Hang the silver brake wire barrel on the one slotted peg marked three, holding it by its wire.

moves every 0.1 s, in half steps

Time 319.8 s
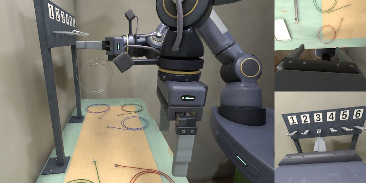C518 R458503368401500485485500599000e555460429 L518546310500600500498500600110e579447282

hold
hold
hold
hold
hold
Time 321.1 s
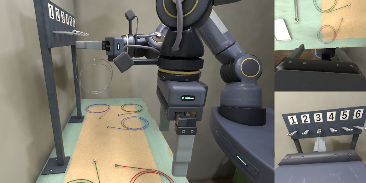C518 R458503368401500485485500599000e555460428 L518546310500600500498500600110e579447282

R502500502500500500540
R502496502500500500533
hold
hold
R504498500500500500506
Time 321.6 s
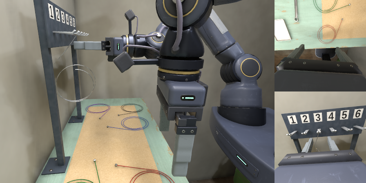C518 R458504368401500485485500599050e555460429 L518546311500600500498500600110e579447282

R512498501
R522498502500500500505
R539498506
R553498508500500500506
R563498509
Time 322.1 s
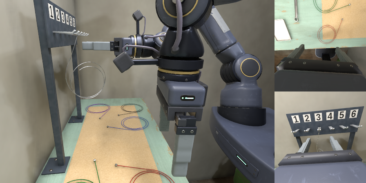C518 R465504369401501485485500599067e560457430 L518546311500600500498500600110e579447282

R566498511500500500503
R566498511
R561498510
R547498505
R532500503
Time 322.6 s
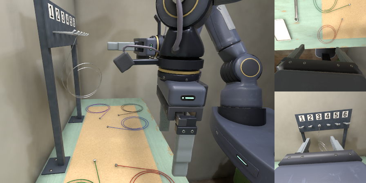C518 R481503371401501485485500599070e569452431 L518546311500600500498500600110e579447282

R516500502
hold
hold
hold
hold
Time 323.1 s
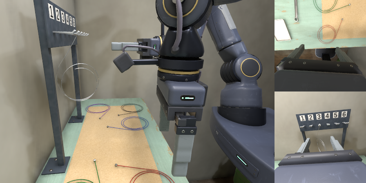C518 R483504372401501485485500599070e570452431 L518546311500600500498500600110e579447282

hold
hold
hold
hold
hold
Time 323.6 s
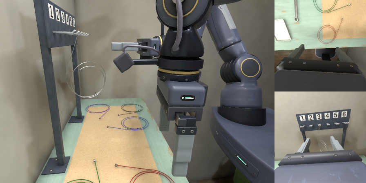C518 R483504372401501485485500599070e570452431 L518546311500600500498500600110e579447282

hold
hold
hold
hold
hold
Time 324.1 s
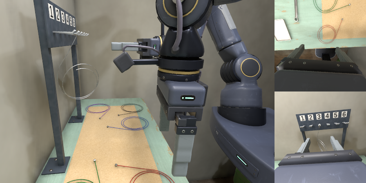C518 R483504372401501485485500599070e570452431 L518546311500600500498500600110e579447282

hold
hold
hold
hold
hold
